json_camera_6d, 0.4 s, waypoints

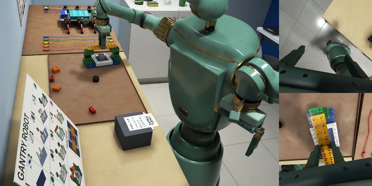R -201 -255 1456, -9 83 56, -42 -54 73, 31. L 263 131 780, -9 82 57, -65 -48 59, 110. Base. Camera 1563, 9 -82 -57
{"right": {"position": [-0.201, -0.255, 1.456], "rotation": [-0.902, 0.166, -0.398, -0.421, -0.540, 0.729], "gripper": 0.031}, "left": {"position": [0.263, 0.131, 0.780], "rotation": [-0.755, 0.313, -0.577, -0.650, -0.480, 0.589], "gripper": 0.110}, "base": [0.000, 0.000, 0.000]}

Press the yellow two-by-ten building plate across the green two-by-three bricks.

{"right": {"position": [-0.201, -0.247, 1.460], "rotation": [-0.902, 0.166, -0.398, -0.420, -0.540, 0.729], "gripper": 0.000}, "left": {"position": [0.263, 0.131, 0.780], "rotation": [-0.755, 0.313, -0.577, -0.650, -0.480, 0.589], "gripper": 0.110}, "base": [0.000, 0.000, 0.000]}
